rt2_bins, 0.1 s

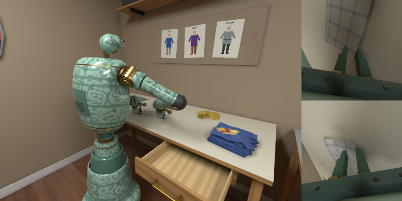R 450 -209 823, 62 20 -76, -72 -22 -65, 19. L 382 8 823, 62 20 -76, -72 -23 -65, 20. Base. Camera -503 -886 1320, 72 63 -29, 65 -76 -1

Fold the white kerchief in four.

0 122 126 135 126 133 128 202 122 127 135 127 132 128 198 128 128 128
